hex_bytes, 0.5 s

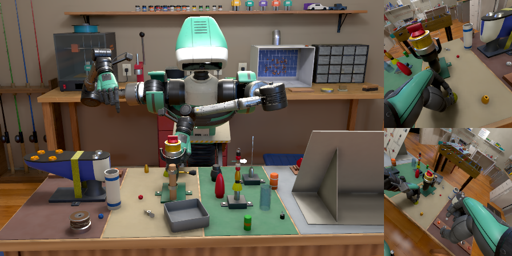R -283 302 1268, 16 99 4, 22 0 -97, 17, tips 15 24 124, 15 70 126, 7 43 74, -10 40 66, -21 39 59. L -92 510 1184, -37 93 -4, -11 0 99, 1, tips 15 -34 124, 17 -57 125, 6 -44 67, -10 -40 58, -21 -40 53. Base. Camera 545, 0 29 96, 100 1 0

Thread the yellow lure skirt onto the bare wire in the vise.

800800800800800800D1D8008008008008008008008008008008008008008008007817A55CF7E57FE840FFF8008008008008008008017F27E67F47F57F77FC7F77F2800800800
